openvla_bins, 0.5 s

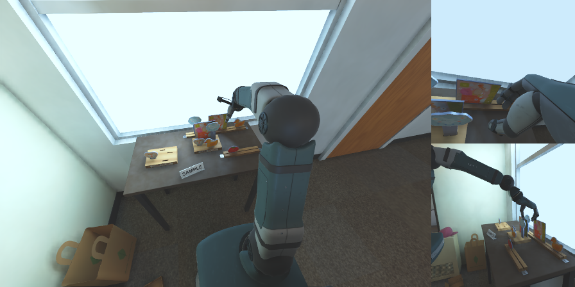R 71 -144 815, -29 64 72, 31 -65 70, 32, tips 16 23 125, 24 70 125, 7 71 125. Camera 664, 0 -70 -71

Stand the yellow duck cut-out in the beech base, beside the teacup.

184 74 176 123 139 118 87 128 128 128 128 128 128 128 128 128
